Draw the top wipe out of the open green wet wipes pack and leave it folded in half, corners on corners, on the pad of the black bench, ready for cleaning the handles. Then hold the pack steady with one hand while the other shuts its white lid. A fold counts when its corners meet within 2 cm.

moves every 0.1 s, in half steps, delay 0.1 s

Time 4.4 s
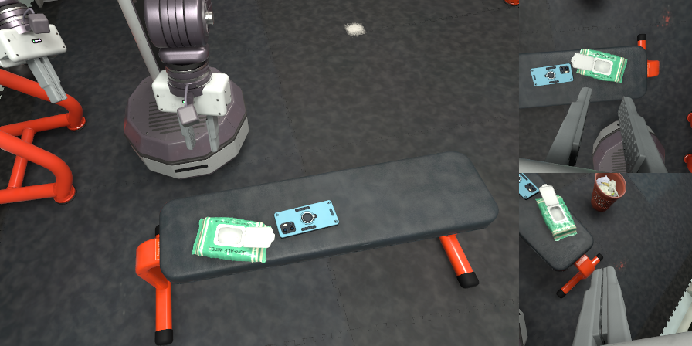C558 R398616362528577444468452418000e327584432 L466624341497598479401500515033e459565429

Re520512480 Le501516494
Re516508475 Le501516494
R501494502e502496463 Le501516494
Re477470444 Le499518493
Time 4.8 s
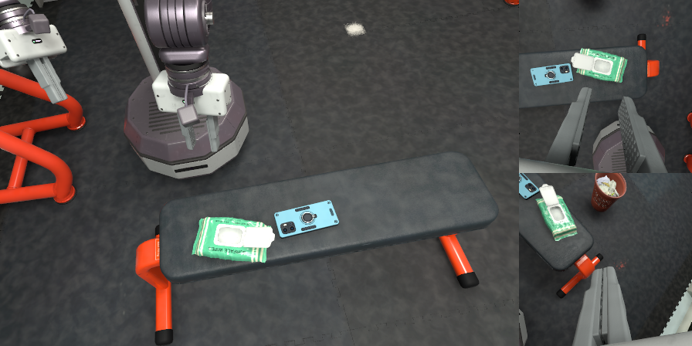C558 R398616362528577443468452418000e330588429 L466624341497598479401500515033e459570429

R500496503e464454434 L500496503e499520493
Re465452439 Le499522493
Re474456447 Le501520492
Re480458452 Le501520492
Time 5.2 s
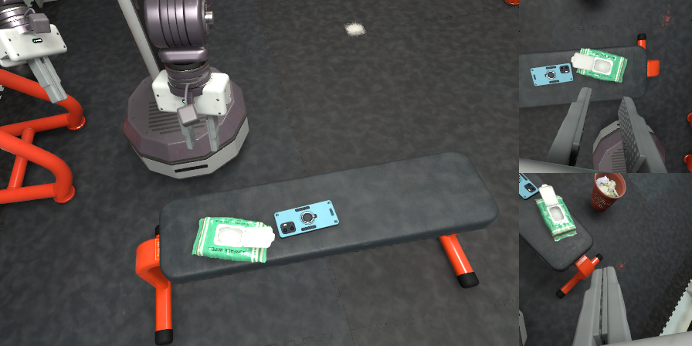C558 R398616362528577443468452418000e324581417 L466624341497598479401500515033e458576428

Re487462457 Le500520490
R500498503e490466462 Le500522490
Re493468468 Le500520490
Re496472472 Le500520490
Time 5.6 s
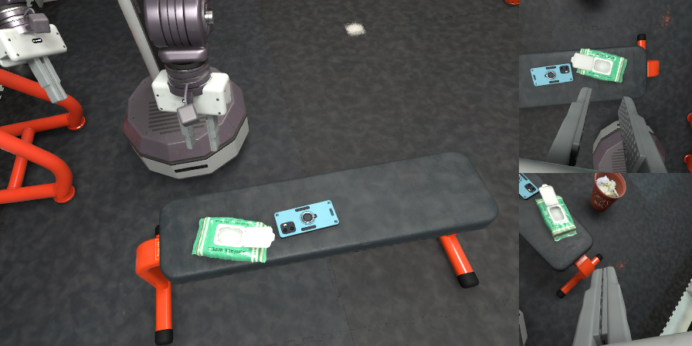C558 R398616362528577443468452418000e321573409 L466624341497598479401500515033e458581427

Re499476476 Le501518489
Re500478480 Le503518490
Re499480483 Le501518489
Re500484484 Le501516489
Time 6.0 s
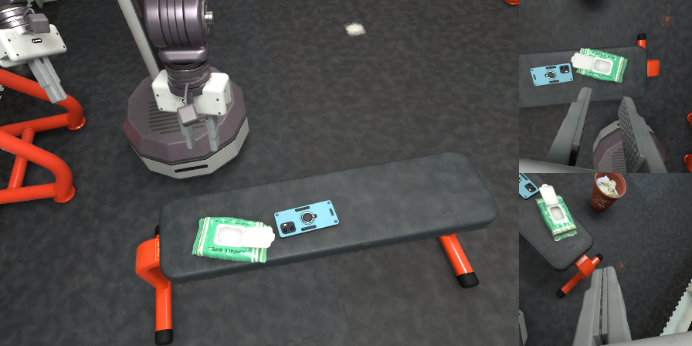C558 R398616362528577443468452418000e320567403 L466624341497598479401500515033e458587426

Re502486486 Le501518489
Re501488489 Le503514490
Re501492492 Le501514492
Re502494493 Le501512492
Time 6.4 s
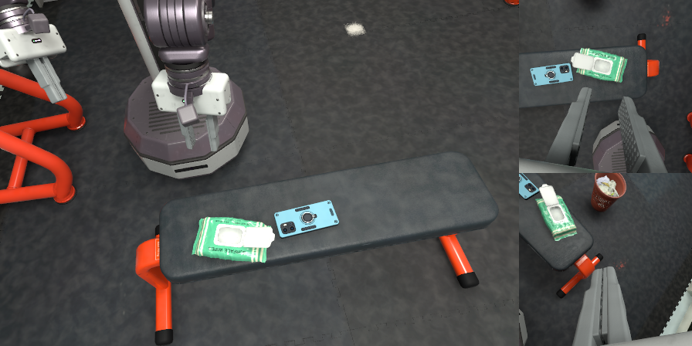C558 R398616362528577443468452418000e320564401 L466624341497598479401500515033e458591424

Re501494494 Le501512492
Re502496496 Le501510492
Re502498496 Le501508492
R500500503e500498497 L500500503e501508492
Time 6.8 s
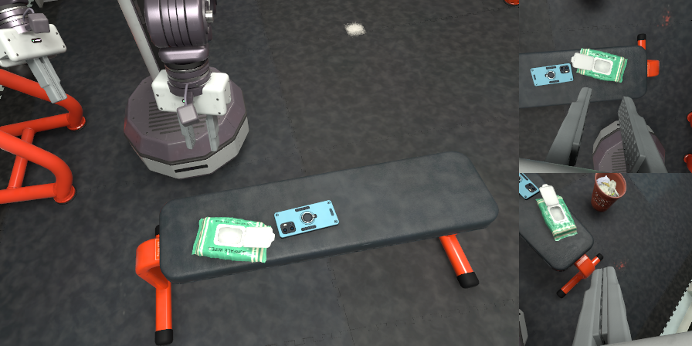C558 R398616362528577443468452418000e320562399 L466624341497598479401500515033e458595423

Re502498499 Le501506492
Re502500499 Le501506494
Re502502499 Le501504494
hold
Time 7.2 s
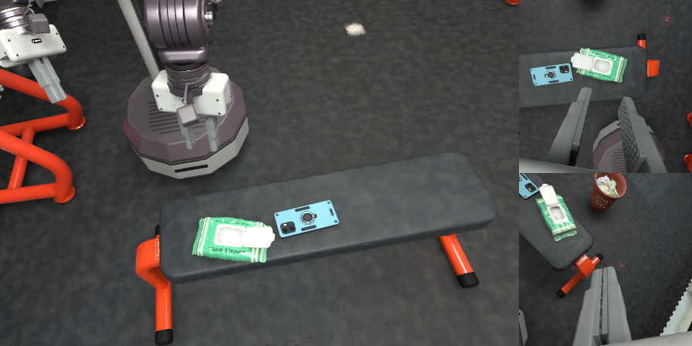C558 R398616362528577443468452418000e320561399 L466624341497598479401500515033e458597422

Re502502499 Le502502496
hold
hold
hold
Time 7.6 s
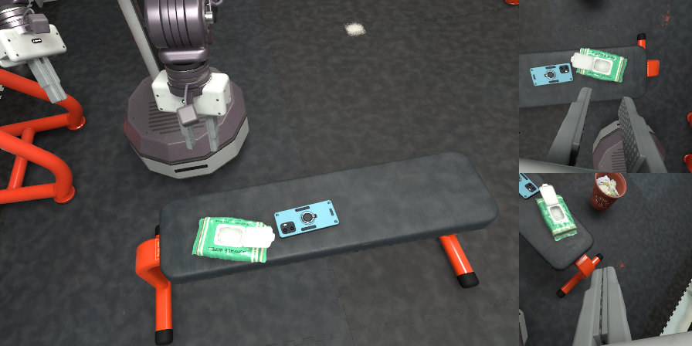C558 R398616362528577443468452418000e320561399 L466624341497598479401500515033e458598421

hold
hold
Re502504499 Le500500497
R501504502 L500504503
R501512502e502516499 L500512503e500510497
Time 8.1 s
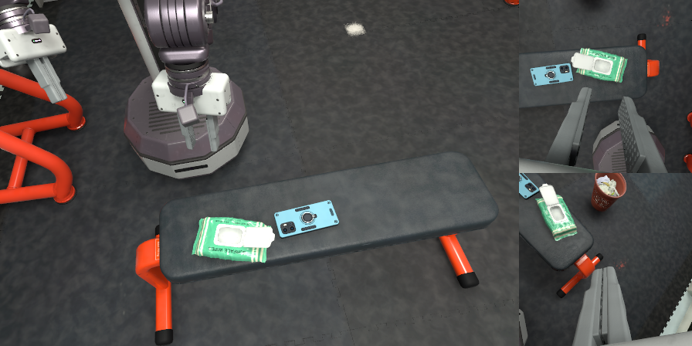C558 R398617362528577444468452418000e320561399 L466625341497598479401500515033e458598421

R501518502e502524499 L501520502e502516499
R500528503e500534500 L501528502e502526499
R500534503e500540500 L501534502e502532499
R500542503e500546500 L500540503e500538497
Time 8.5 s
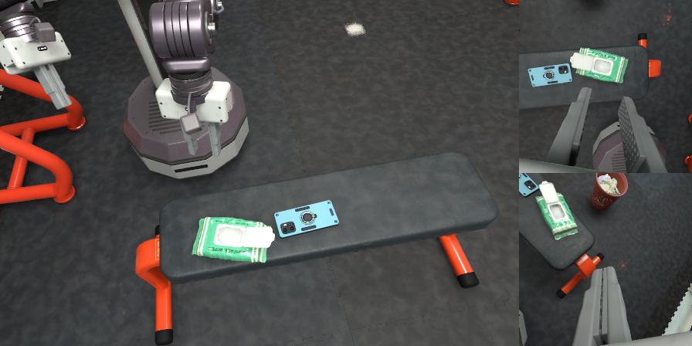C558 R398621362528577444468452418000e320565399 L466629341497598479401500515033e458602421

R500548503e500552500 L500548503e500544500
R501554502e500558500 L500554503e501548502
R500552503e500556500 L501554504e501546502
R500546503e500550500 L501546502e500540500
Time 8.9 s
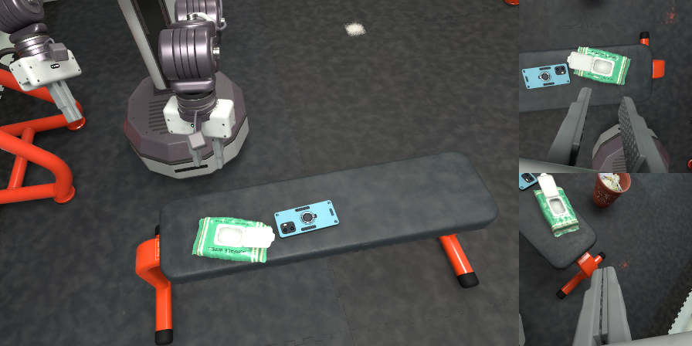C558 R398632362528577444468452418000e320575399 L466640341497598480401500515033e458612421

R501540504e500546500 L500540503e500538497
R500542503e502546499 L500540503e502540499
R501542502e502546499 L500542503e502540499
R501540502e502546499 L501542502e502538499
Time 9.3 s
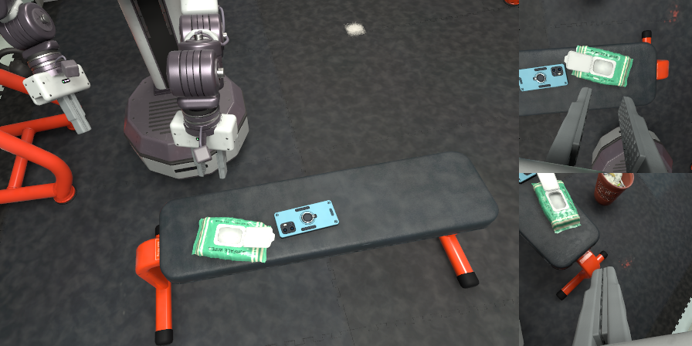C558 R398641362528577443468452418000e320584399 L466649341497598479401500515033e458621421

R501538502e502544499 L501538502e500538497
R500542503e500548500 L500540503e500540497
R500546503e500550500 L500544503e502544499
R500546503e500552500 L500548503e502544499
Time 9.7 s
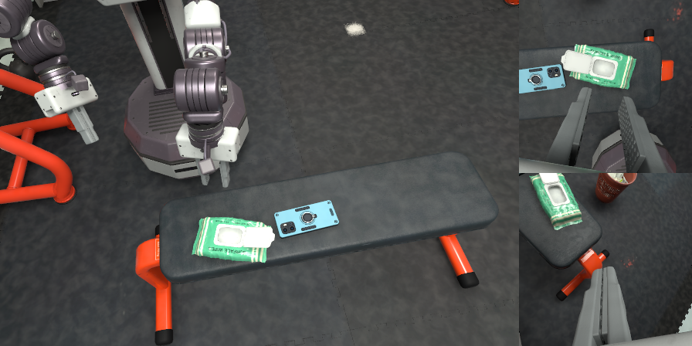C558 R398650362528577444468452418000e320593399 L466658341497598479401500515033e458630421

R501544502e502550499 L501544502e502542499
R501544502e500550500 L501544502e502542499
R501542502e500546500 L501542502e502540499
R500540503e500546500 L500542503e502540499
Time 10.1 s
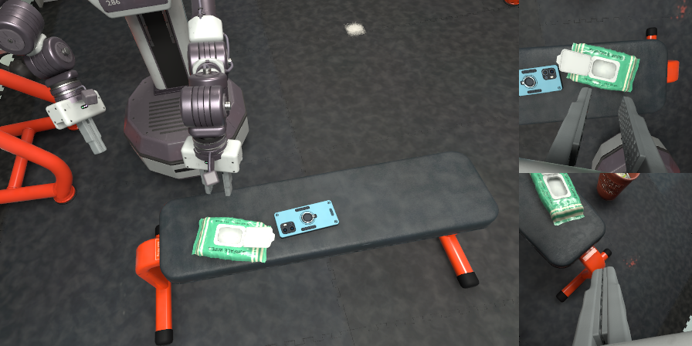C558 R398660362528577444468452418000e320603399 L466668341497598479401500515033e458639421

R500542503e500546500 L498542501e502540499
R500542503e500548500 L500542503e502540499
R501540502e500546500 L501540502e502540499
R501540502e502546499 L500540503e500540497
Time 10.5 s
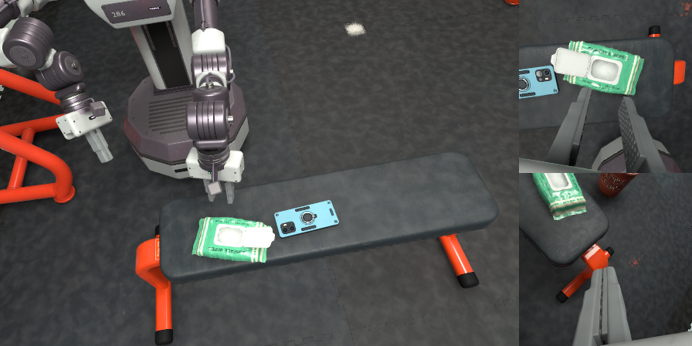C558 R398668362528577444468452418000e320612399 L466677341497598480401500515033e458648421

R500542503e502548499 L500542503e500542497
R500546503e500550500 L500546503e502544499
R501544502e500550500 L501544502e502542499
R501546502e500550500 L501546502e502544499
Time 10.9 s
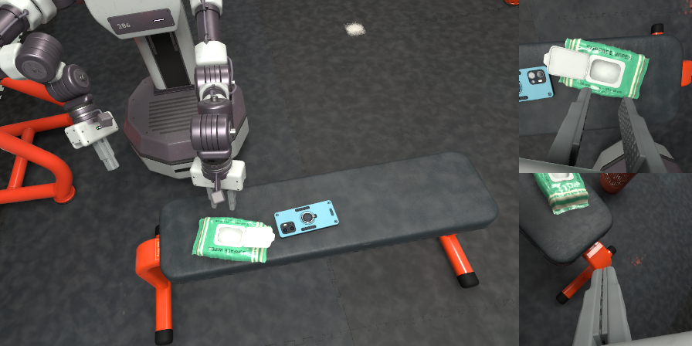C558 R398678363528577444468452418000e320621399 L466686341497598480401500515033e458658421

R501544502e500550500 L500544500e502544499
R500546503e500550500 L498546501e502546499
R500546503e500552500 L501546502e502546499
R501548502e500552500 L500548503e500546500
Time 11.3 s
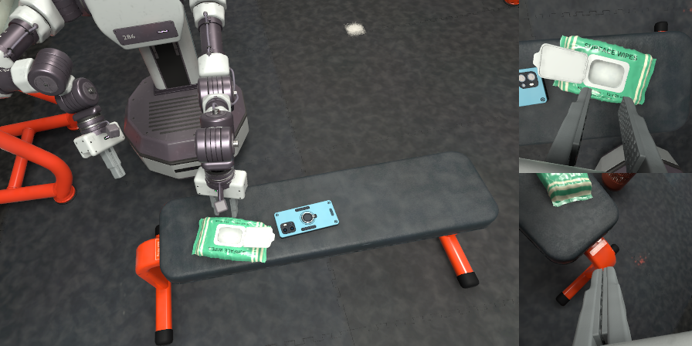C558 R398687363528577444468452418000e320630399 L466695341497598479401500515033e458667421

R500542500e500548500 L500542503e500542500
R498538501e500544500 L500538503e500538497
R500530503e502538499 L501530502e502536496
R501522502e502530499 L500522500e502528496
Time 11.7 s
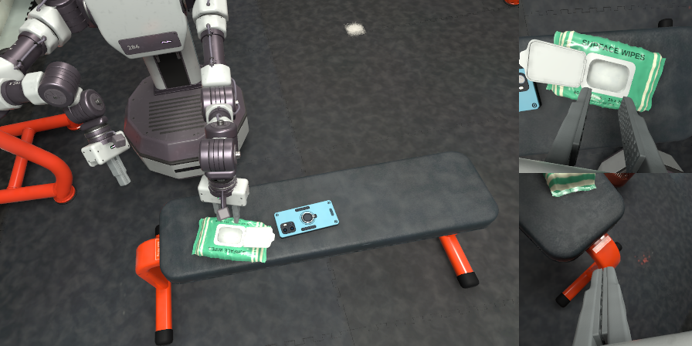C558 R398696362528577444468452418000e320640399 L466704341497598480401500515033e458676421

R501514502e500522497 L501514502
R501506502 L501506502
hold
hold
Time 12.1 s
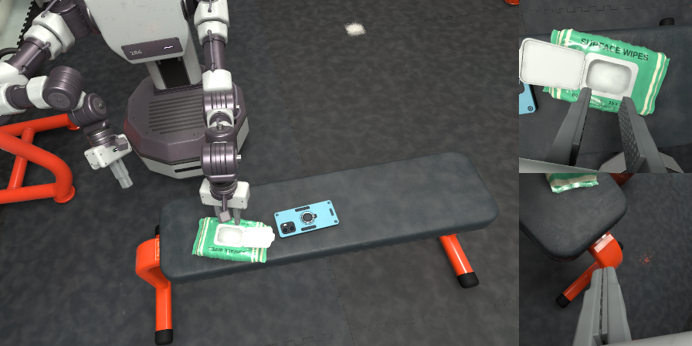C558 R398699362528577443468452418000e320644399 L466707341497598479401500515033e458681421

hold
hold
L498518497509500498500
L495536494518498496500
L494548492522498496500
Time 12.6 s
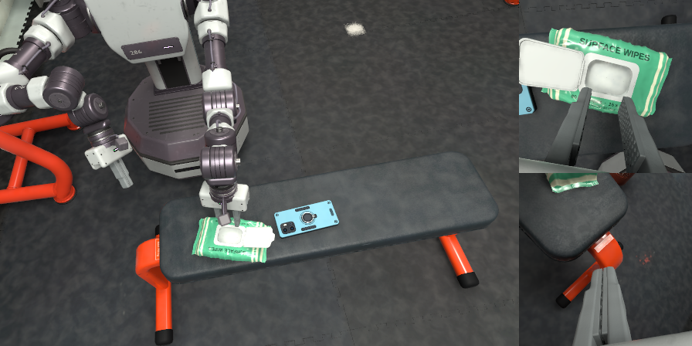C558 R398699363528577443468452418000e320644399 L466709340498599483401500515033e458680420

L495546494520498497500
L498542497514498499500
L499534498
L498532501
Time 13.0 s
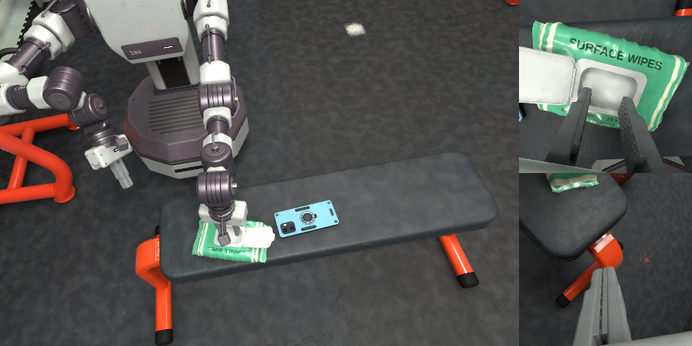C558 R398699362528577444468452418000e320644399 L465719339500600496401500513033e459669416

L500528503
L500518503
hold
hold
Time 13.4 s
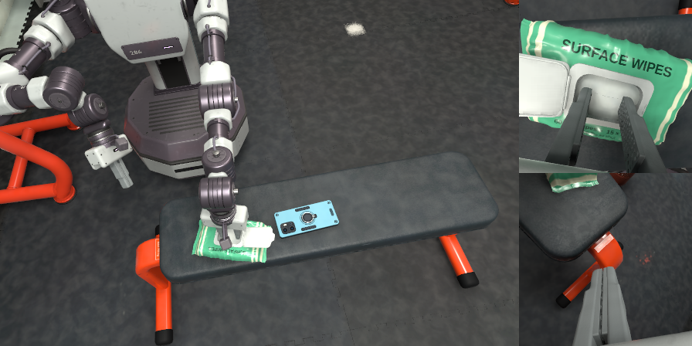C558 R398699363528577443468452418000e320644399 L465723339500600496401500513033e459669416

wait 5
L501504504
hold
hold
hold
L500500503
L500500503500500500494
hold
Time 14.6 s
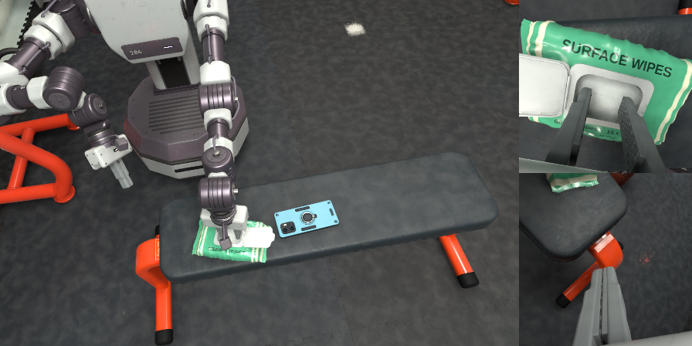C558 R398699363528577444468452418000e320644399 L465723339500600496401500513033e459669416

L501502504500500500490
L500502503500500500490
L500502503500500500490
L500502503
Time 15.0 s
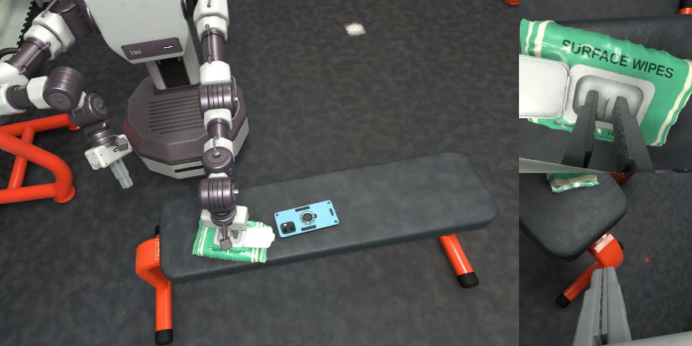C558 R398699363528577444468452418000e320644399 L465724339500600496401500513016e459669416

L500502503498500501495
hold
L501502504
L501502504500500500495
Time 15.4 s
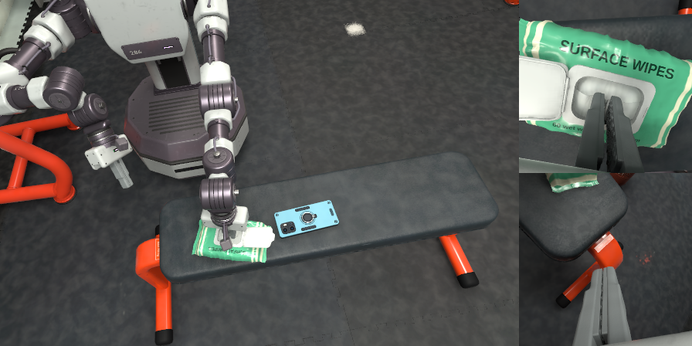C558 R398699363528577444468452418000e320644399 L465724339499600496401500513006e459669417

hold
L500502503
hold
hold
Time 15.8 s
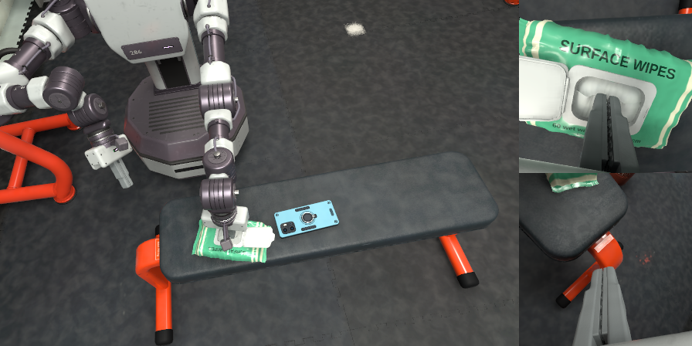C558 R398699363528577443468452418000e320644399 L465725339499600496401500513002e459669417

hold
hold
Le507494499
Le513488497
Le515482496
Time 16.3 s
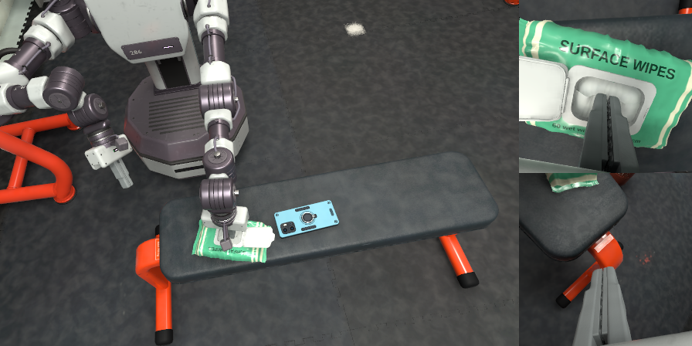C558 R398699363528577444468452418000e320644399 L465725339499600496401500513002e459669417

L498502504500500500500e518472496
Le515466493
Le515458493
Le512452493
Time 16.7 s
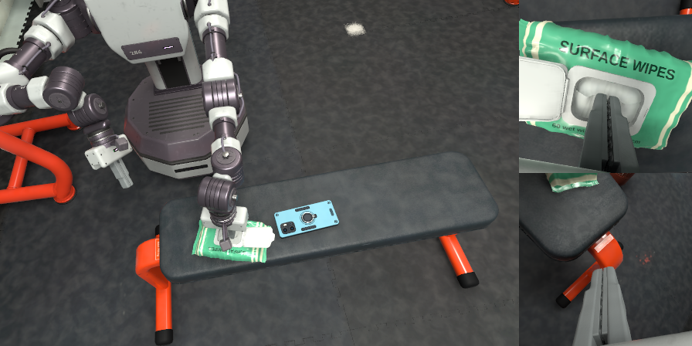C558 R398699363528577444468452418000e320644399 L465725339500600496401501513002e462665416

Le509444493
L500500503e503446495
L499492496494500502500e506466498
L499482488487502503500e510490500
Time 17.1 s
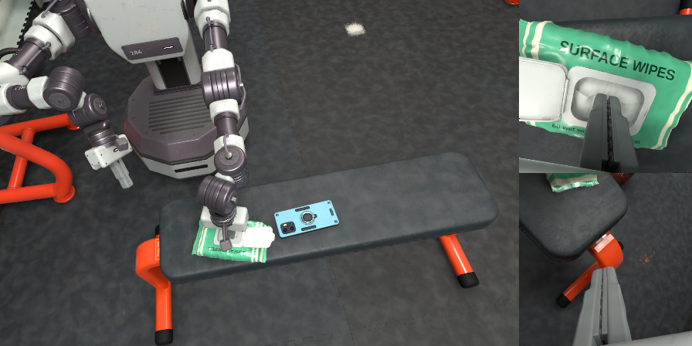C558 R398699363528577444468452418000e320644399 L465725338500600496401500513002e464654414

L500478487481500502500e521504504
L499478488474500503500e529520508
L497480492468500505500e537550514
L496480495465500507500e541582524
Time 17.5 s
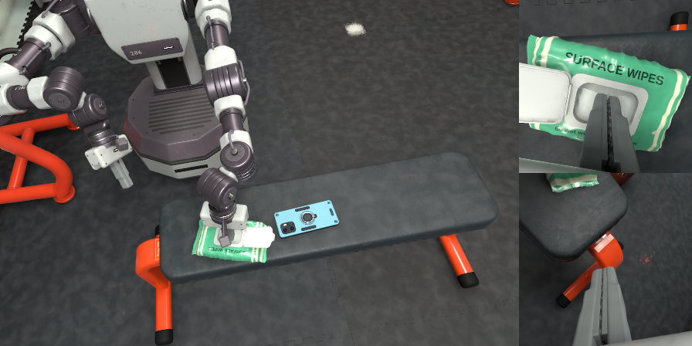C558 R398699363528577444468452418000e320644399 L465721335499599483401501513002e468654415

L498480497463500508500
L498478494461502508500
L498478494459502506500
L498478497459500506500
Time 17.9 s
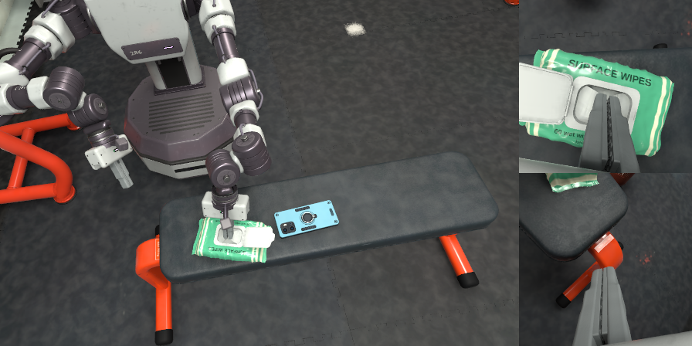C558 R398699363528577444468452418000e320644399 L465717333495591458401500514002e475672421

L499476496459500506500
L500474497459500506500
L499472498459500506500
L500470500458500505500
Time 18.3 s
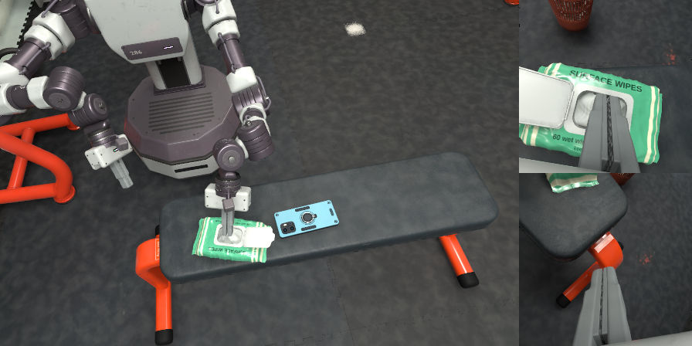C558 R398699363528577444468452418000e320644399 L464713333491576435401500514002e481690431

L501468502458500505500
L500464503458500505500
L502452506461500505500
L503438508465500504500
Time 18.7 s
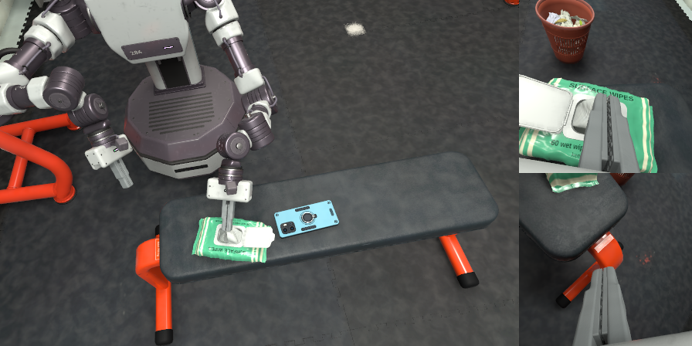C558 R398699363528577444468452418000e320644399 L464708333489555417401500514002e486703444

R498498501 L503422508471500505500
L503412508477500503500
L502406509486500501500
L500402510
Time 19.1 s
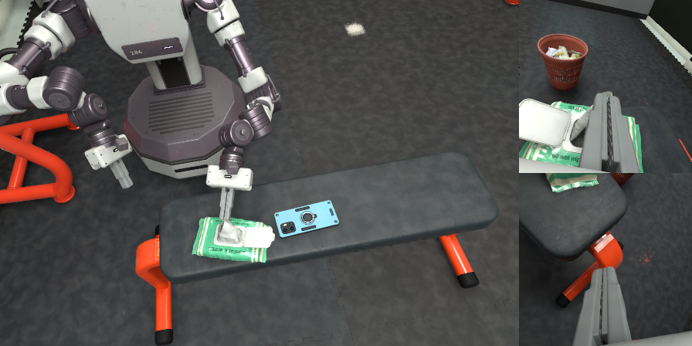C558 R398699362528577444468452418000e320644399 L464693334487536408401500514002e489706450

L502400509
L501404507
L501416507
L501432507
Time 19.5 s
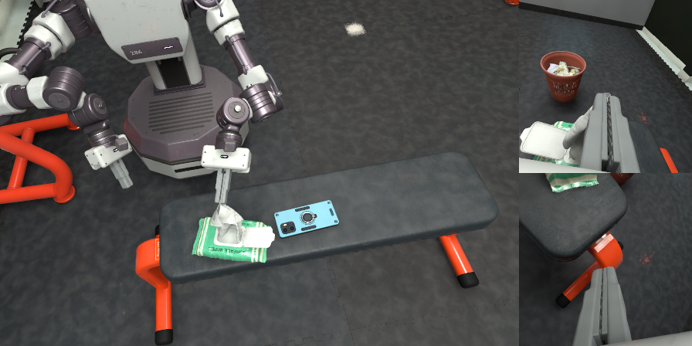C558 R398699362528577444468452418000e320644399 L465674336487534407401501514002e490697441

L501462504
hold
hold
hold
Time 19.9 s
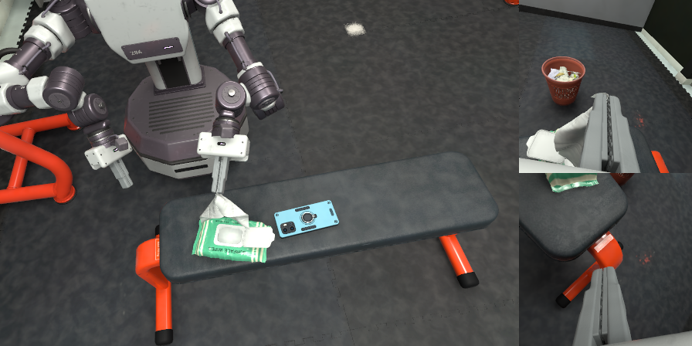C558 R398699363528577444468452418000e320644399 L465665337487534407401500514002e490689436

hold
hold
L498496501
L497496500
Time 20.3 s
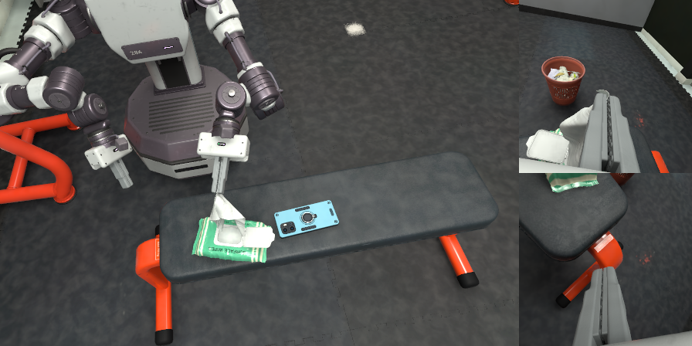C558 R398699363528577444468452418000e320644399 L465665337487534407401500514002e490689436

hold
hold
hold
hold
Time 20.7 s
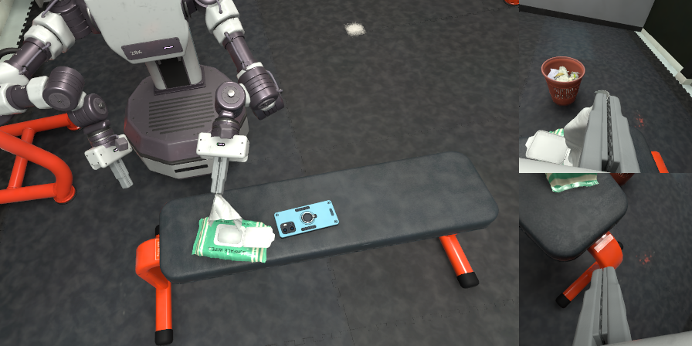C558 R398699363528577444468452418000e320644399 L464665336487534407401500514002e490689436

hold
hold
hold
hold
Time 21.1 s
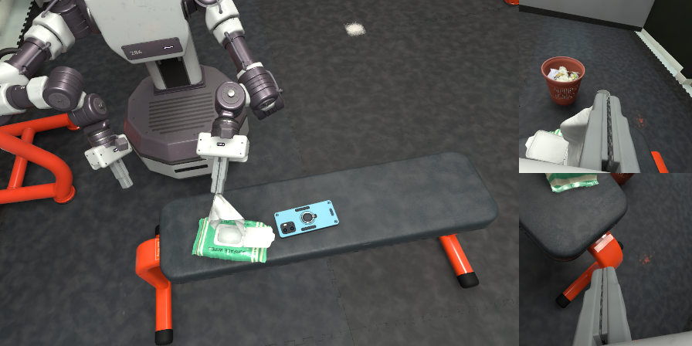C558 R398699363528577444468452418000e320644399 L464665336487534407401500514002e490689436

hold
hold
hold
hold
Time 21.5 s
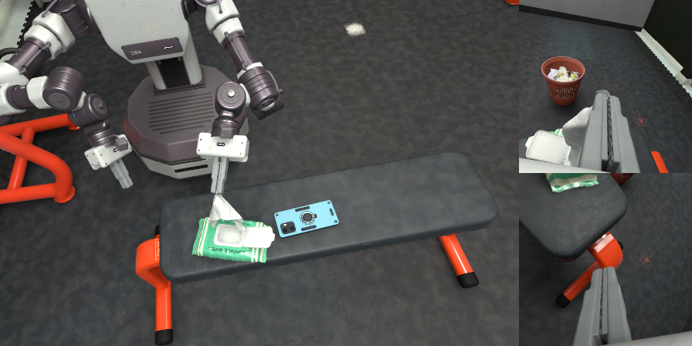C558 R398699363528577444468452418000e320644399 L464665336487534407401500514002e490689436

hold
hold
hold
hold
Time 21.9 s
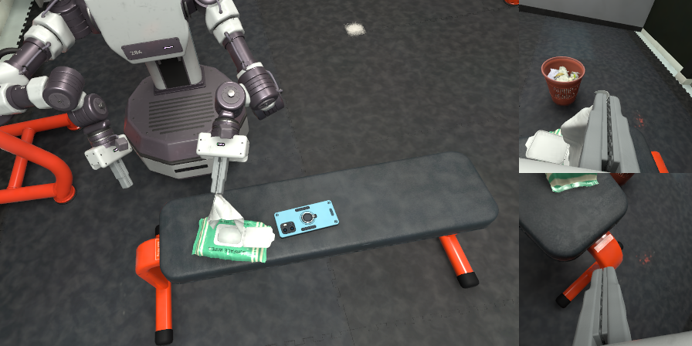C558 R398699363528577444468452418000e320644399 L464665336487534407401500514002e490689436

hold
hold
hold
hold
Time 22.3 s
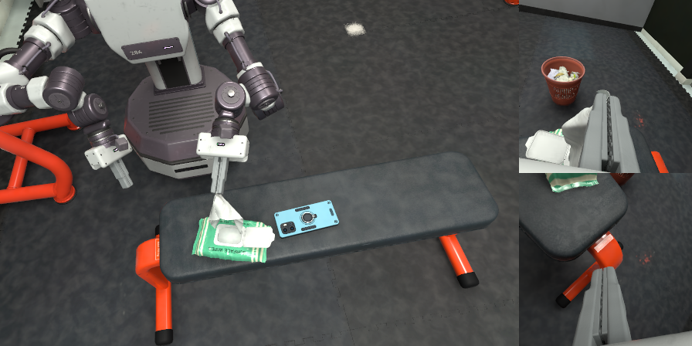C558 R398699363528577444468452418000e320644399 L464665336487534407401500514002e490689436

hold
hold
hold
hold
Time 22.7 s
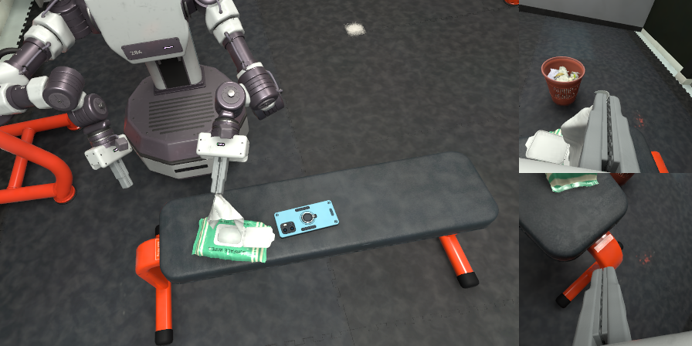C558 R398699363528577444468452418000e320644399 L464665336487534407401500514002e490689436

hold
hold
hold
hold
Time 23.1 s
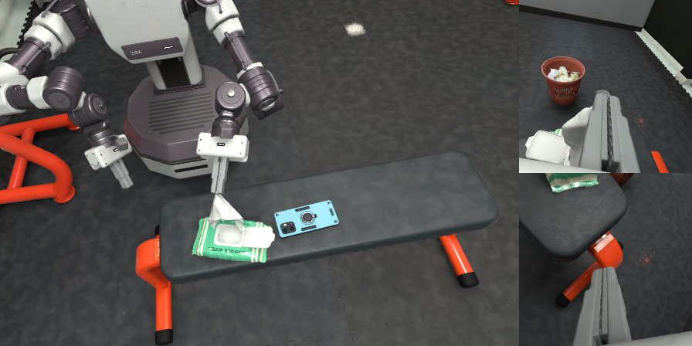C558 R398699363528577444468452418000e320644399 L464665336487534407401500514002e490689436

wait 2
L518500514498492501500
L538502526498482501500
L563506542497472500500
L576506552497466500500
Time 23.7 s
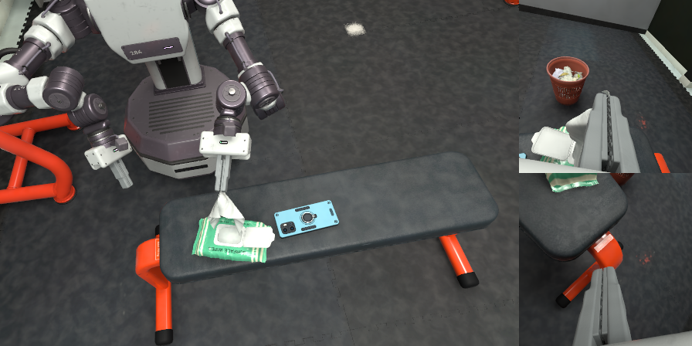C558 R398699362528577444468452418000e320644399 L468666339492534406400500508002e491691437

L584508559497462500500e533518535
L583506557497464500500
L566504545497470500500
L547502531497478500500
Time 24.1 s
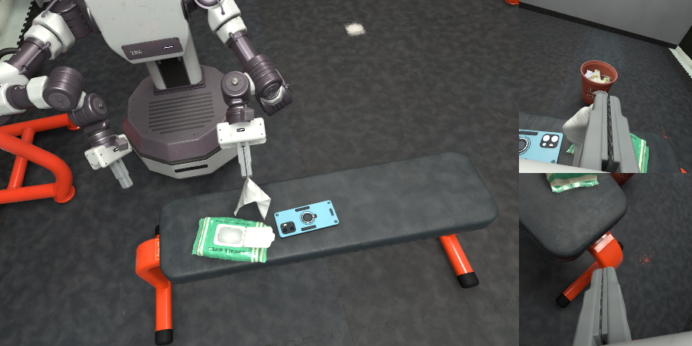C558 R398699363528577444468452418000e320644399 L484667349515531406401500484002e497694444

L535500526499482498500e507502505
L531492524497484500500e490506497
L533492525497484500500e421544483
L551502539499476498500e412562495
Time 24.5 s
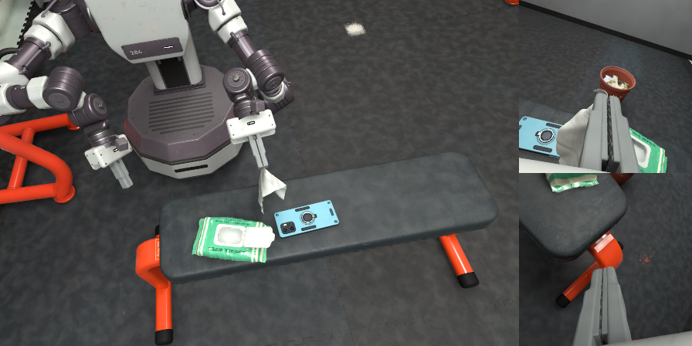C558 R398699363528577443468452418000e320644399 L493667355528529408404500471002e497695445

L572508556499466498500e475548530
L585498566498460497500e553518558
L587496566496460498500e582496563
L586496565496462498500e576484552
